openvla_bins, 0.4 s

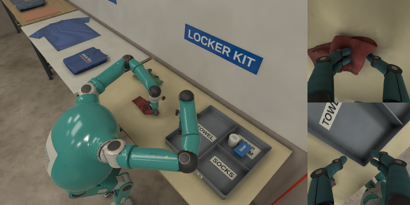R 162 138 1120, 3 70 72, -20 71 -68, 56, tips 0 -37 145, 12 36 147, -12 36 146. L -8 57 1388, -6 52 85, 40 79 -45, 36, tips 0 27 145, 12 -26 147, -12 -27 146. Base. Camera 1856, -3 -70 -72

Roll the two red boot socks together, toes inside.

128 128 128 128 128 128 113 128 128 128 128 128 128 128 128 128 126 126 131 128 128 128 48 128 124 128 128 132 128 128 131 128 128 128 128
